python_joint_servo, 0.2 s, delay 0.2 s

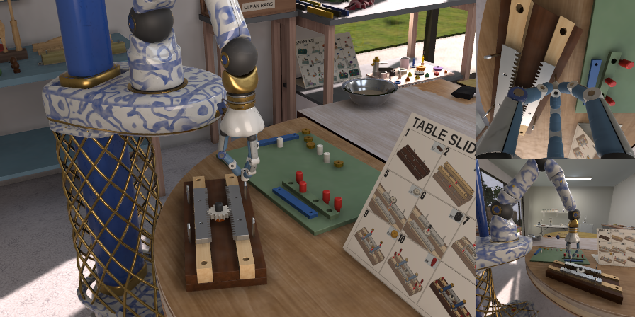R joints 31 35 1 116 -1 29 -55, 414 -205 869, 0 0 -100, 90 44 0, 11, tips 0 -13 146, 12 7 146, -12 6 146. Torso joints 569. Base. Camera 937 -1207 1426, -43 80 -42, 89 45 -4
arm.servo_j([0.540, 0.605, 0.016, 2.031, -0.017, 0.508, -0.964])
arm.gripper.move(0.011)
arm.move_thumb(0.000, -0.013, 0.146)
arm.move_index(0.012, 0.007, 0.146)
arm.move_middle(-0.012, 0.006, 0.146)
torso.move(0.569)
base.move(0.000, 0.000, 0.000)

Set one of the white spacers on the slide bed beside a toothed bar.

arm.servo_j([0.539, 0.629, 0.016, 2.030, -0.017, 0.485, -0.963])
arm.gripper.move(0.000)
arm.move_thumb(0.000, -0.006, 0.143)
arm.move_index(0.002, 0.002, 0.141)
arm.move_middle(-0.001, 0.000, 0.140)
